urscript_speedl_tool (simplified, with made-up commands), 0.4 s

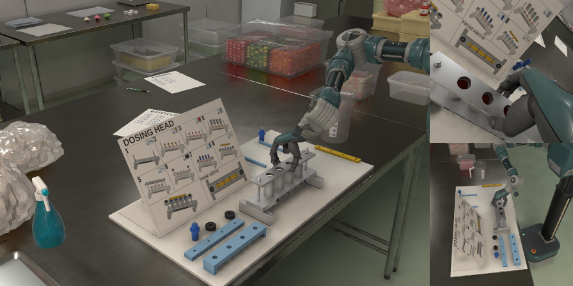R 205 728 1277, -1 100 -3, -74 1 67, 40, tips 15 18 124, 23 73 126, 6 73 125, -10 43 56, -20 38 54. Base. Camera 861, -1 45 89, 100 1 0

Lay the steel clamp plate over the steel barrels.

speedl(in_tool([0.001, 0.002, -0.009, 0.00, 0.00, 0.00]), a=5)
rq_move(188)
set_thumb([0.000, 0.000, 0.000])
set_index([0.000, 0.000, 0.000])
set_middle([0.000, 0.000, 0.000])
set_ring([0.000, 0.000, 0.000])
set_little([0.000, 0.000, 0.000])
set_base([0.000, 0.000, 0.000])
